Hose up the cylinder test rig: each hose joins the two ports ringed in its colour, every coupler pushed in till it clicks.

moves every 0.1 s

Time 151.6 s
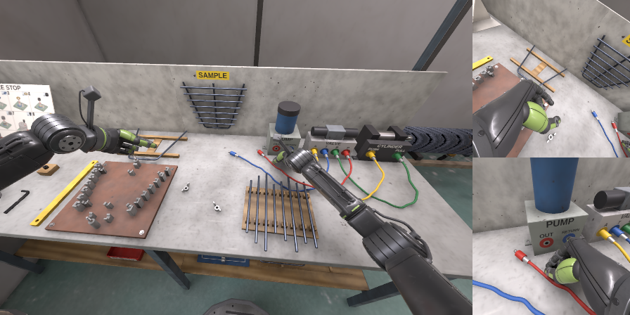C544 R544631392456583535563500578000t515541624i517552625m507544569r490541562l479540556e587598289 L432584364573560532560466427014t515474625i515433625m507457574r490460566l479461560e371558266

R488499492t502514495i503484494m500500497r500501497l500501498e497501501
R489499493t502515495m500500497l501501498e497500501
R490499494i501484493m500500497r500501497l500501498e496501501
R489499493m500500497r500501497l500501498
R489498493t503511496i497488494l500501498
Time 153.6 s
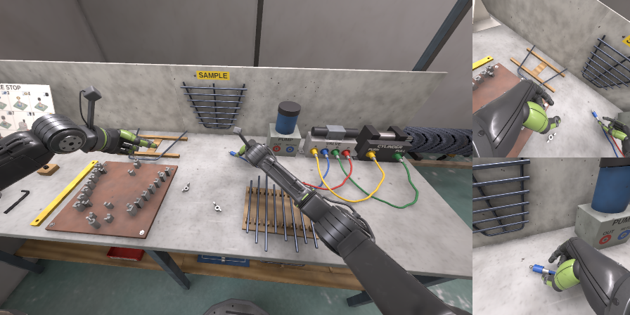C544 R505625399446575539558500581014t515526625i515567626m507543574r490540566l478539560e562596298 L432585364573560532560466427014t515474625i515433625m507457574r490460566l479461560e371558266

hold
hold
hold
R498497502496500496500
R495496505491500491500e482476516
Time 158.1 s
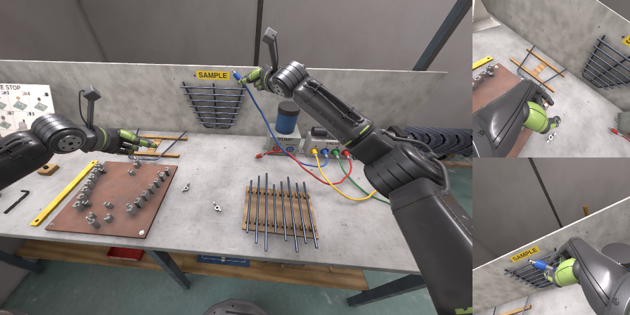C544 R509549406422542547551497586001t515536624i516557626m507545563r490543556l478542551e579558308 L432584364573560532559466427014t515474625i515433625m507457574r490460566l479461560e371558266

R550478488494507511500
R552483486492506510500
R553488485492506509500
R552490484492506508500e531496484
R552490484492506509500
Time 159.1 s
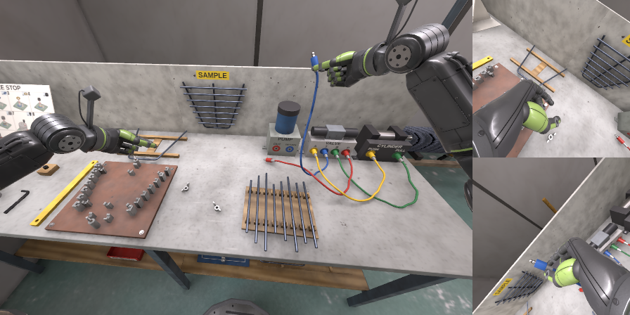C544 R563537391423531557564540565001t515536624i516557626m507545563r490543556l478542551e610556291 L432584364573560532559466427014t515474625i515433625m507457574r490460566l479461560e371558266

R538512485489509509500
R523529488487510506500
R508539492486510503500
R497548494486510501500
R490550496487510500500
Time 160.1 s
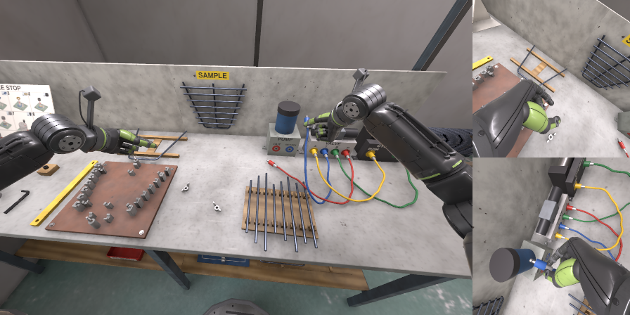C544 R565585385442553562574566512001t516535624i516558626m507545564r490543557l478542552e610566289 L432584364573560532560466427014t515474625i515433625m507457574r490460566l479461560e371558266

R491545498486510500500t501505499i501494498
R492546499487506497500t501506499i501493498e483507512
R494549501490501493500t501505499
R495549503491498490500t501506498
R495547503491497489500t502508498i501492498
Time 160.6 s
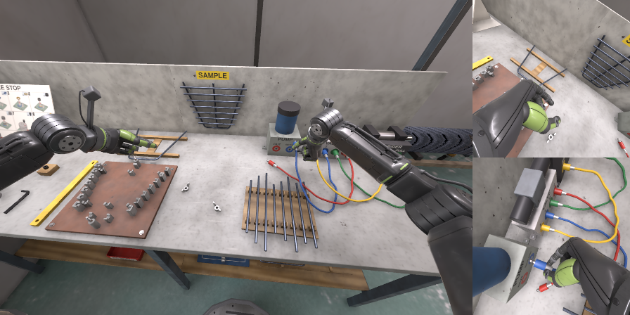C544 R561612386453571552581558494001t516535624i516558626m507544565r490542558l479541553e600572295 L432584364573560532560466427014t515474625i515433625m507457574r490460566l479461560e371558266

R497538503492497490500t502509497i501491497m500500499r500500499l500501499
R498527502494498492500t501510497i501489496r500501498
R500513501497499496500t501511496i501488495m500501498
Rt501507498i501492498l500500499
Rt501505498i501495498m499500500
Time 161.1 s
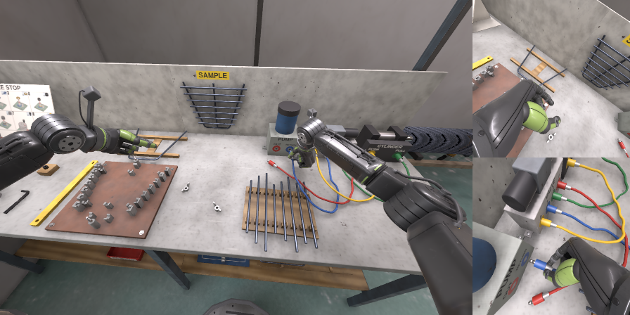C544 R561623387458579545586550493001t516535624i516558626m507545563r490543557l478542551e593575299 L432585364573560532560466427014t515474625i515433625m507457574r490460566l479461560e371558266

Rm499499501r500499501l500500501
Ri501494498m500499502
Rr500499502l501499502
hold
hold
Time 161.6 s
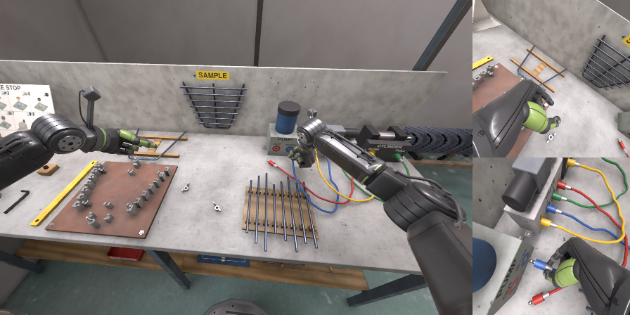C544 R561622387458579545586550492001t516535624i516558625m507544565r490542559l479540553e593575299 L432585364573560532560466427014t515474625i515433625m507457574r490460566l479461560e371558266

R500500503
R500500507
R500500508
R501499506
R501499503
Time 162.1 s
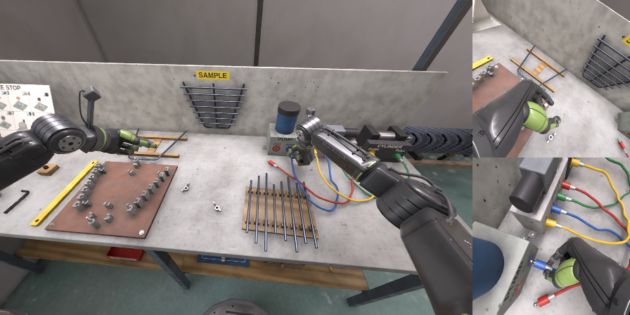C544 R561623390458579545586550492001t516535624i516558625m507544565r490542559l479540553e590574301 L432585364573560532560466427014t515474625i515433625m507457574r490460566l479461560e371558266

R502499502
hold
hold
Rt500507499i501492498
Rt501508498i502491497r500501499l500501499
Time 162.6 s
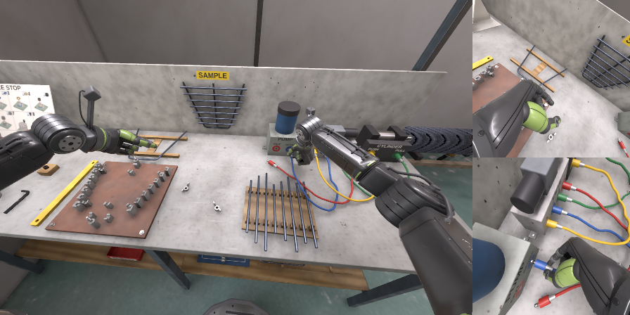C544 R561623391458579545586550492001t515535624i516558626m507544565r490542559l479540553e589574301 L432584364573560532560466427014t515474625i515433625m507457574r490460566l479461560e371558266

Rt501509498i502490497m500501499r500501498
Rt502511497i502488496m500501498l500501498
Rt502512496i502487495
Rt502512496r499500499
Rt502515495i503484494
Rt503523491i504477490
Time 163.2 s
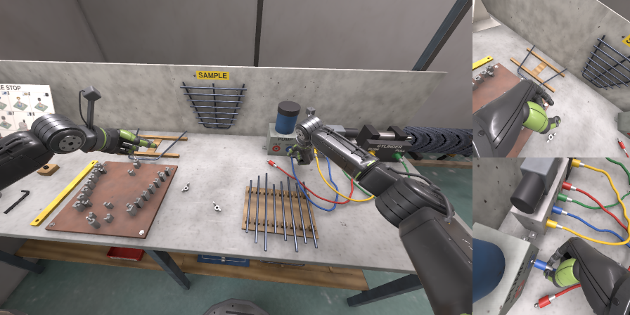C544 R561623391458579545586550492000t515536624i516557625m507545563r490543556l478542551e589574301 L432584364573560532560466427014t515474625i515433625m507457574r490460566l479461560e371558266

R500499500t503524490i504476488
R500499502t503524490i504475488
R500498504500501500500i504474488
R500497504500502500500
R499497505499502500500
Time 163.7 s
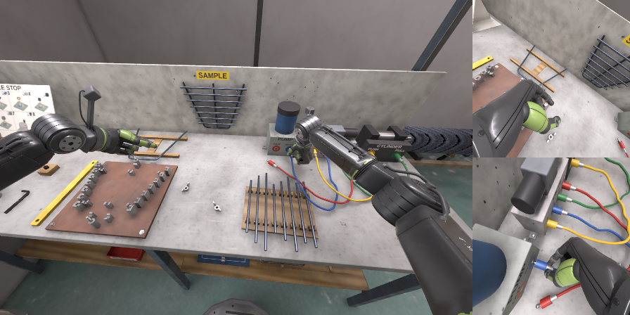C543 R561623392459579545586550490000t514537624i516558625m507545563r489543556l478542551e587574302 L432584364573560532560466427014t515474625i515433625m507457574r490460566l479461560e371558266

R498497507498504500500
R497496508497506500500
R497495509
R497495510500502501500t506523491i505474488m500500499r500501499
R496495512501501501500t505523490
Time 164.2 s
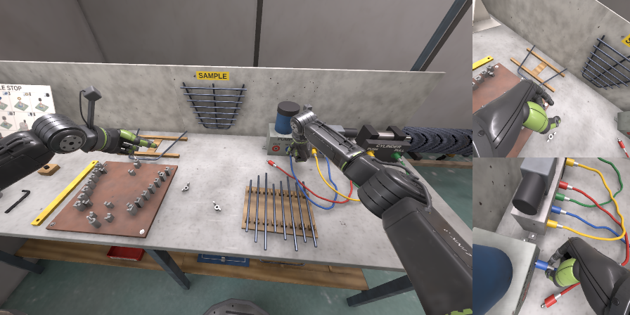C543 R560623395462582543585549481000t512539623i516559626m507545563r489543556l478542551e580572307 L432584365573560532560466427014t515474625i515433625m507457574r490460566l479461560e371558267

R496494514
R496495512
hold
hold
R498496505
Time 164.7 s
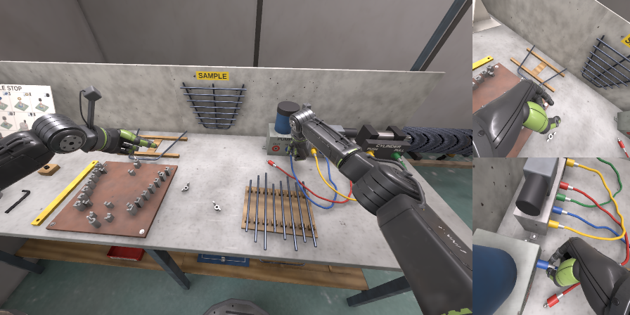C543 R560622396463582543585549480000t512541622i515561626m507545562r490543556l478542551e577570308 L432584365573560532560466427014t515474625i515433625m507457574r490460566l479461560e371558267

R499498502
R500499498504497500500
R501500495504495500500e519503492
R502501494504493500500
R503501494504493500500
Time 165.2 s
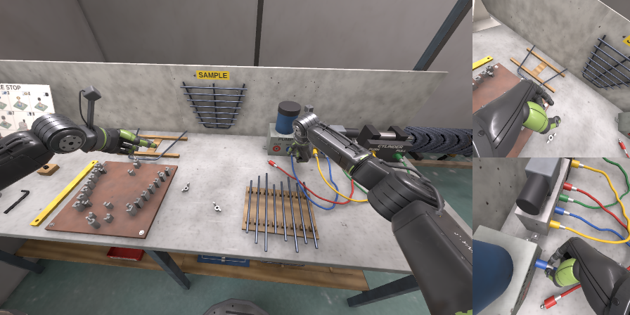C544 R561623393460580545586549490000t515539623i516559626m507545562r490543556l478542551e585572303 L432585364573560531560466427014t515474625i515433625m507457574r490460566l479461560e371558266

R502500495503495501500t502516494i504480492
Rt501518493i504479492
Rt501521491i503477490
Rt500524489i501474488
Rt498524489
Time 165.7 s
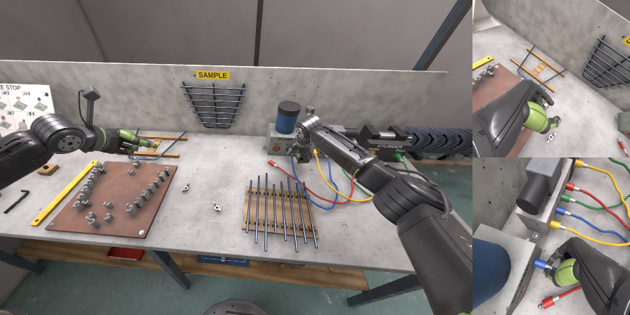C544 R561623393458578546586550493000t515538623i516559626m507545562r490543556l478542551e588573302 L432584364573560532560466427014t515474625i515433625m507457574r490460566l479461560e371558265

Rt500524489
R501500495i505475489
hold
hold
Rt501519492i504481492
Rt500506498i501493498
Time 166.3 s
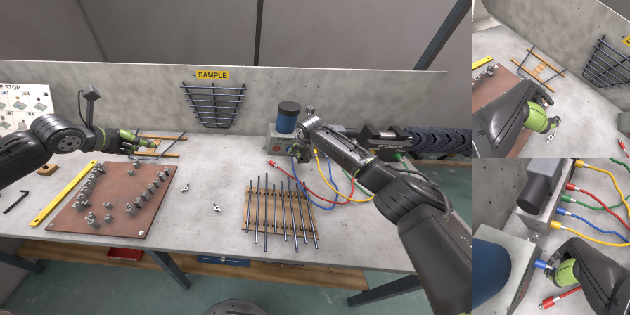C544 R561623393458578546586550493000t515538623i517559626m507545562r490543556l478542551e588573302 L432584364573560532560466427014t515474625i515433625m507457574r490460566l479461560e371558265

Rt500499500i499501500
R501498496499500499500t499497500i498503500
R500491490500498496500t499495500i499505500
R497483483501496493500t499490500i499509499m500499505r500498503l500499501
R492481478501493490500i499508499m500499504r500499503l501498505
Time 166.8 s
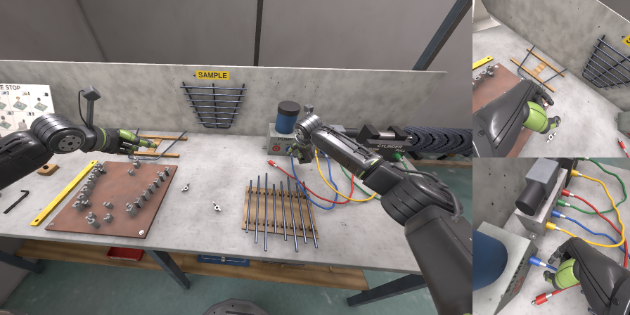C544 R560618388462581544590544497010t514530624i515566626m507544565r490542557l478541552e591572301 L432584364573560532560466427014t515474625i515433625m507457574r490460566l479461560e371558266

R486484476501491488500i499504499m499499508r500498507l500499504
R485490481501491487500t501498501i500499500m499500504r500499503l500499503
R486497488501491486500r500500502l500500502
R485503493501490486500m500500502r500500502
R483507494501490486500r500501503l501500502
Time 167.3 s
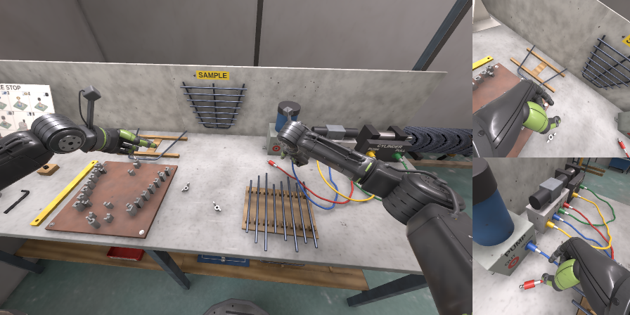C544 R552617380476588540597520514014t515526625i515568626m506543570r490541563l478540556e591571301 L432584364573560532560466427014t515474625i515433625m507457574r490460566l479461560e371558266

R482509494501491486500m500500502r500500502e485499507
R481511495501491487500m500500502r500500502l501500502
R485510496501492489500m500500502
R489508497500494492500m500500502
R494504498m500500502r500499501l500499501
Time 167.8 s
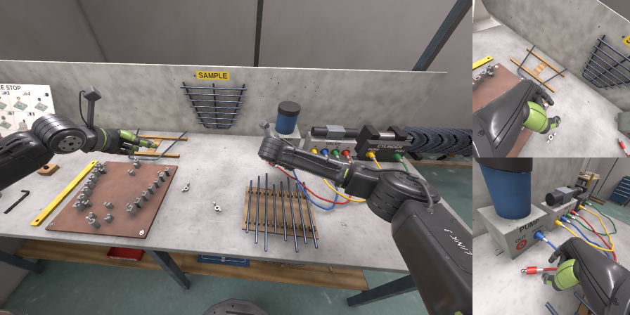C544 R545622379488591539596500528014t515526625i515568625m506543573r490541565l479540559e584572304 L432585364573560532560466427014t515474625i515433625m507457574r490460566l479461560e371558266

hold
Rm500501501
R501498499501500500500
hold
R501499498500500500500
hold
R501499499
hold
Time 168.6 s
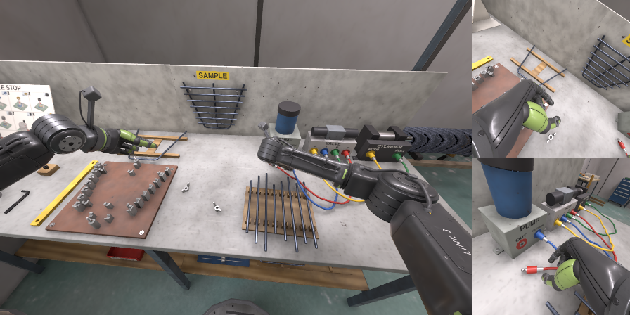C544 R545623379489591539596500528014t515526625i515567625m506544574r490540566l478539559e584572304 L432585364573560532560466427014t515474625i515433625m507457574r490460566l479461560e371558266

R500499499e497509499
Re496520495
R500500498e494524494
Re494522493
R501500499500500500500e492522493
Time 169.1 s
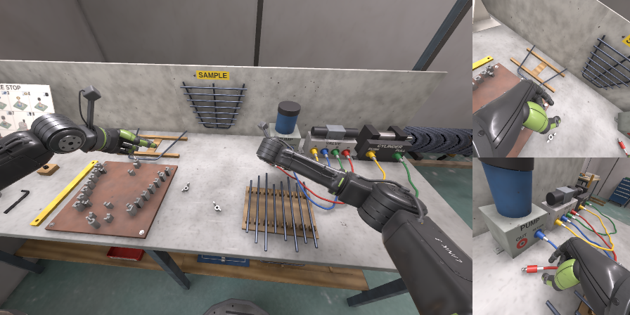C544 R544622379489591539596500528014t515526625i515567625m506544574r490540566l478539559e582581302 L432584364573560532560466427014t515474625i515433625m507457574r490460566l479461560e371558266

Re492520493
R502500498
hold
R501499499
hold
hold
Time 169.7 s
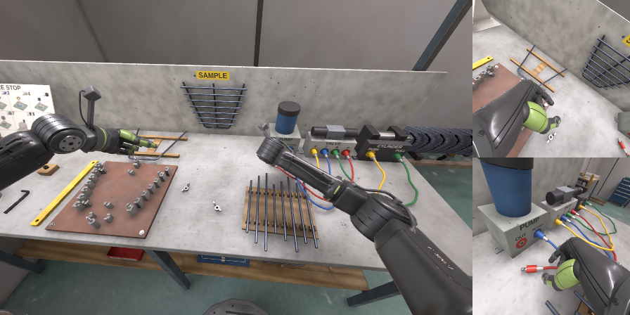C544 R544623379489591539596500528014t515526625i515567625m506544574r490540566l478539559e580586300 L432585364573560532560466427014t515474625i515433625m507457574r490460566l479461560e371558266

R500505503500499501500
R500512507499498502500
R500516508499498502500
R500516508500499502500t500506500i500495500
R500516506500499501500
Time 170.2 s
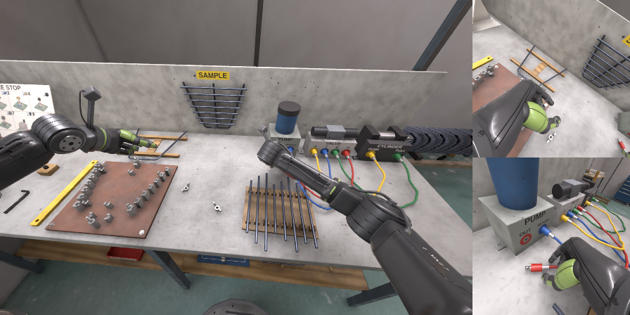C544 R544629382485591538595503530013t515527625i515567626m506544574r490540566l478539559e578588300 L432585364573560532560466427014t515474625i515433625m507457574r490460566l479461560e371558266

R500513504t500506500i501494500
R500507502t500506500i501494500
Rt500505500i501495500
Rt500506500i501494500
Rt500504499i500497499
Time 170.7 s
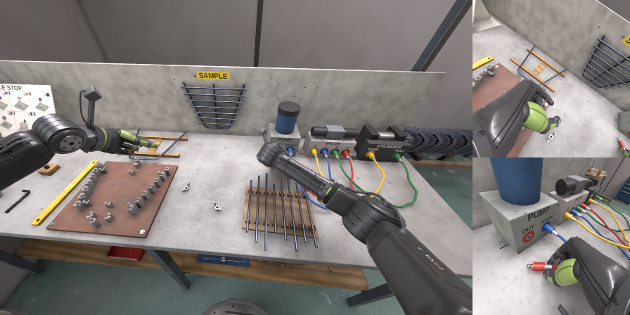C543 R543632384484591538595503531002t515534625i516559626m506544574r490540566l478539559e576589301 L432584365573560532560466427014t515474625i515433625m507457574r490460566l479461560e371558267

Rt501509497i501492497m500500499r500500499l501501499
Rt501513495i501488495m500500497r500500497l501500497
Rt501515495i502488496
Rm500500497r500500497l501500497
Rt500509497m500500497r500500497l501501497
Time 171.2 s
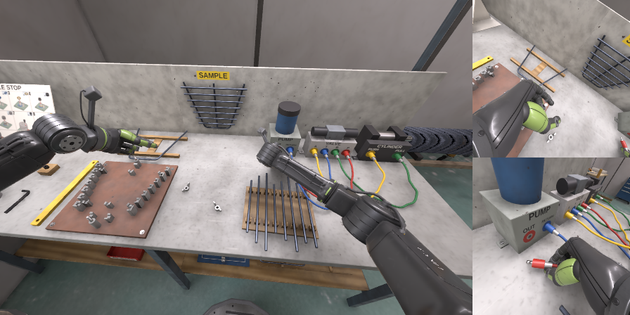C543 R543632384484591538595504531000t517541623i517552624m506544571r490540563l479539557e576589300 L432585365573560532560466427014t515474625i515433625m507457574r490460566l479461560e372558267

Rm500500497
Ri501493497m500500497r500500497l500500498
R502502499m500500497l500500498
Rm500500497r500501497l500500498
Rm500500497l500501498
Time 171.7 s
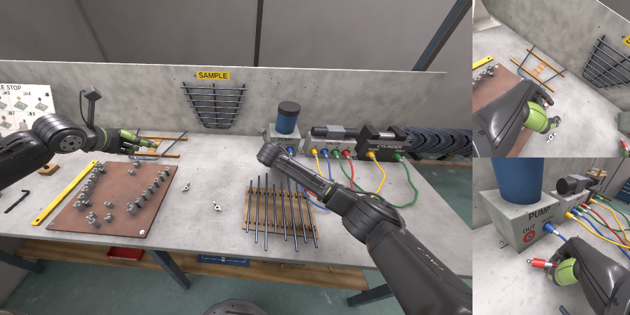C543 R543632384484591538595503531000t517541623i517551623m507544566r490541559l479540553e576589300 L432585365573560532560466427014t515474625i515433625m507457574r490460566l479461560e371558267

Rm500500497r500501498
R501502499r500501498l500501499
Rm500501498l500501499
hold
Rr500501499
R502503498l500501500
hold
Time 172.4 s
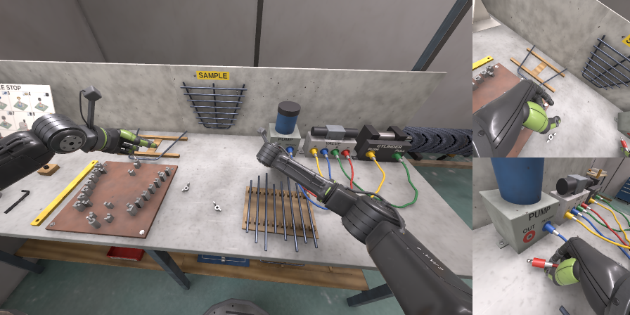C543 R543632384485591538595503531000t517541623i517551623m507545563r490543556l478541551e576589300 L432585365573560532560466427014t515474625i515433625m507457574r490460566l479461560e371558266

hold
R502502498t500506498i501496498m500500501
Rt499498500i500504500m500500503r499500503l501498503
Rt498488501i498512502m500497507r500497506l501498506
R501500498t498485502i498515502m500498509r500498505l501498507
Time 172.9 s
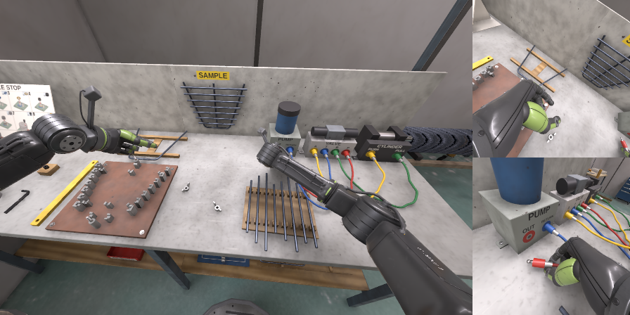C543 R544632384485591538595503531000t517540623i517555624m507544566r490542559l479540554e576589300 L432585364573560532560466427014t515474625i515433625m507457574r490460566l479461560e371558266

R501493496t498484502i498513502r500499503l500499505
R502485494500500499500t498487501i498512501m500501505r500500502l500499503
R504481491501500498500t499495500i499505500r500500502
R504483488501500498500t500501500i500501500r500500502
R503490491i500498500r500500502
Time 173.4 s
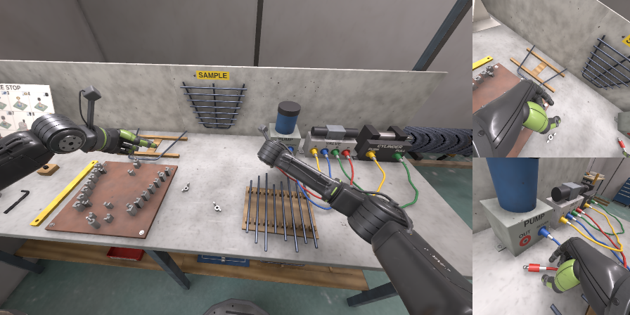C544 R544626381487591539595501531018t514524624i515569625m507544574r490540564l478539559e579588299 L432584364573560532560466427014t515474625i515433625m507457574r490460566l479461560e371558266

R502496496500500499500r500500502
hold
hold
hold
hold
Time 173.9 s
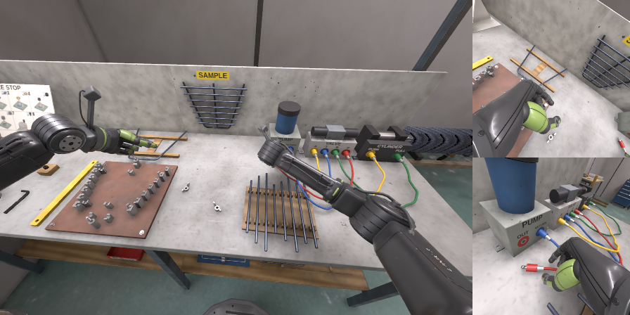C544 R545625380488592538595500531014t515526624i515567625m507544574r490540566l478539559e580587299 L432585364573560532560466427014t515474625i515433625m507457574r490460566l479461560e371558266

R499503503500503501500
R498508507500506502500
R497511509500506503500
R497511508500504502500t500505500i500496500
R498510505500502501500
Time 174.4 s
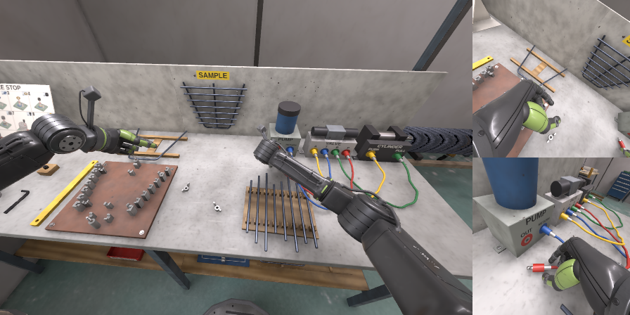C544 R543630384488591539597503523012t515528625i515566625m507544574r490540566l478539559e574588301 L432585364573560532560466427014t515474625i515433625m507457574r490460566l479461560e371558266

R500509503t500505500i500495500
R501505501t500505500i501495500
R501503500t500505500
Rt500505500i501495500
Rt500502499i500498499
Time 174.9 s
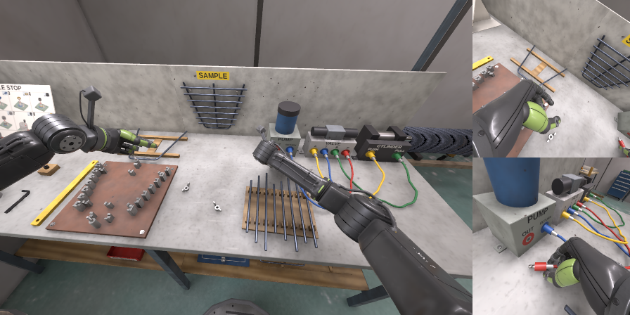C543 R543632386488591539597503523005t515533625i516561626m507544574r490540566l478539559e572588302 L432584365573560532560466427014t515474625i515433625m507457574r490460566l479461560e371558267

Rt501507498i501493498m500500498r500500499l501500499
Rt501511496i501490496m500500497r500500497l501500497
Rt502513496i502489496
Rt501512496i501490497m500500497r500500497
Rm500500497r500500497l501501497
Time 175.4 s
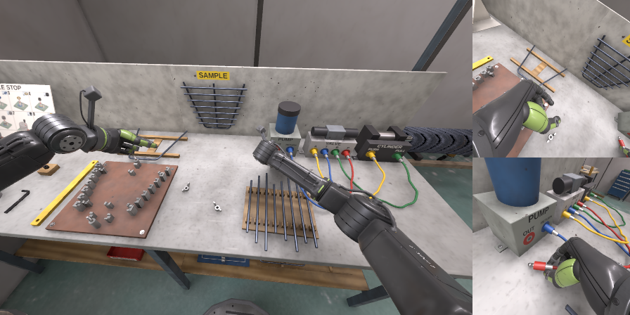C543 R543632386487591539597504523000t515536624i516557624m507544571r490540562l479539556e572588301 L432585365573560532560466427014t515474625i515433625m507457574r490460566l479461560e371558267

Rm500500497
R502500499m500500497r500500497e500496502
R502491498500501500500m500500497r500501497l500500498
R502480497500502501500
R501470498500504503500t501507499i501494498m500500497r500501498l500500498
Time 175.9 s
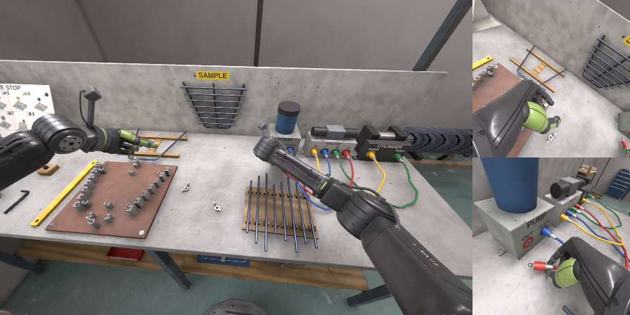C544 R543627385487591539598505521000t515536623i516557625m507544567r490541558l479540553e573587302 L432585364573560532560466427014t515474625i515433625m507457574r490460566l479461560e371558266

R501467498500507506500t501503500i501497499m500500497l500501499
R501475499500511508500r499501499
R503487501500514510500t501504499m499500500r499501500
R507496502500514510500t501506498i500495498
R509503501500513509500t502507498i501493498m500501500r500501500l500501500
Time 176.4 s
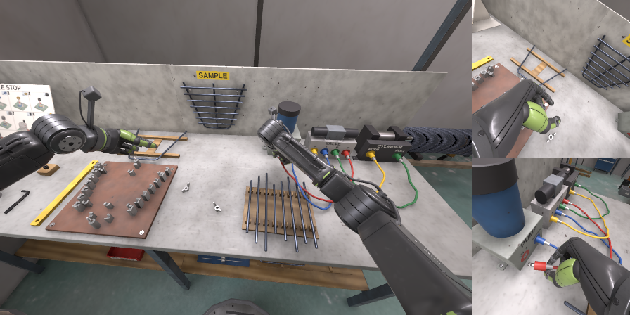C544 R545619386482589543598520500000t514536624i516558625m506544565r490542557l479541552e571583304 L432585364573560532560466427014t515474625i515433625m507457574r490460566l479461560e371558266

R509510501500510507500t502508497i501492497m500501499r500501499
R507513503500506505500t502509497i501491497l500501499
R504509502t502510496i501489496m500500499
Rt502508497i501492497m500500499r500500499
Rt502504499i501496499
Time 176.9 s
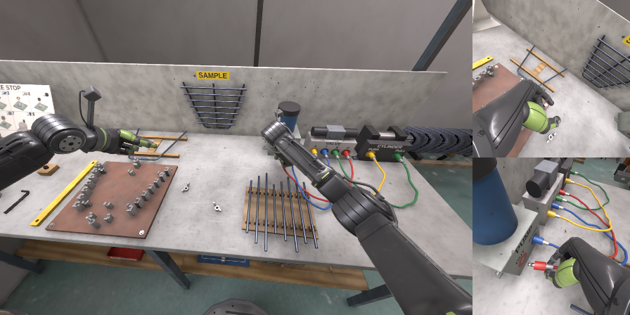C544 R547623387480588544596526492000t514536623i516557625m506545563r490543556l478542551e570585303 L432585364573560532560466427014t515474625i515433625m507457574r490460566l479461560e371558266

Rt502503500i501497499m500500501r500500501l500499501
Ri500497499m500499502
Rl501499502
Ri500496499r500499501
hold
